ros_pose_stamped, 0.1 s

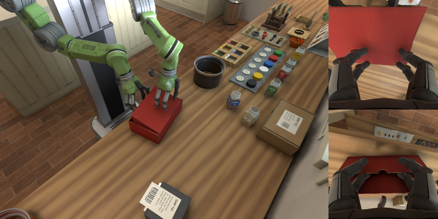R 392 -72 67, 33 9 -94, -26 97 0, 68, tips 18 -42 146, 18 42 147, -18 43 146, -18 -41 147. L 493 -1 111, 2 -8 -100, -26 96 -8, 68, tips 18 42 147, 18 -42 146, -18 -42 147, -18 42 146. Base. Camera 876 -413 727, -44 46 -77, 72 70 0
right_pose: {position: {x: 0.3917, y: -0.0722, z: 0.0674}, orientation: {x: -0.130, y: 0.976, z: 0.023, w: 0.171}}
right_gripper: {position: 0.0680}
right_thumb: {thumb_x: 0.0184, thumb_y: -0.0421, thumb_z: 0.1463}
right_index: {index_x: 0.0184, index_y: 0.0419, index_z: 0.1468}
right_middle: {middle_x: -0.0184, middle_y: 0.0426, middle_z: 0.1464}
right_ring: {ring_x: -0.0184, ring_y: -0.0409, ring_z: 0.1466}
left_pose: {position: {x: 0.4928, y: -0.0013, z: 0.1112}, orientation: {x: -0.131, y: 0.991, z: -0.039, w: 0.004}}
left_gripper: {position: 0.0683}
left_thumb: {thumb_x: 0.0184, thumb_y: 0.0420, thumb_z: 0.1465}
left_index: {index_x: 0.0184, index_y: -0.0423, index_z: 0.1463}
left_middle: {middle_x: -0.0184, middle_y: -0.0417, middle_z: 0.1467}
left_ring: {ring_x: -0.0184, ring_y: 0.0416, ring_z: 0.1464}
base: {forward: 0.0000, left: 0.0000, turn_left: 0.000}

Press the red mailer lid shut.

right_pose: {position: {x: 0.3915, y: -0.0725, z: 0.0670}, orientation: {x: -0.128, y: 0.977, z: 0.024, w: 0.170}}
right_gripper: {position: 0.0685}
right_thumb: {thumb_x: 0.0181, thumb_y: -0.0415, thumb_z: 0.1460}
right_index: {index_x: 0.0184, index_y: 0.0422, index_z: 0.1469}
right_middle: {middle_x: -0.0184, middle_y: 0.0422, middle_z: 0.1462}
right_ring: {ring_x: -0.0184, ring_y: -0.0417, ring_z: 0.1467}
left_pose: {position: {x: 0.4928, y: -0.0013, z: 0.1073}, orientation: {x: -0.131, y: 0.990, z: -0.043, w: 0.005}}
left_gripper: {position: 0.0675}
left_thumb: {thumb_x: 0.0184, thumb_y: 0.0421, thumb_z: 0.1462}
left_index: {index_x: 0.0184, index_y: -0.0419, index_z: 0.1462}
left_middle: {middle_x: -0.0184, middle_y: -0.0420, middle_z: 0.1467}
left_ring: {ring_x: -0.0184, ring_y: 0.0419, ring_z: 0.1464}
base: {forward: -0.0001, left: -0.0001, turn_left: 0.000}
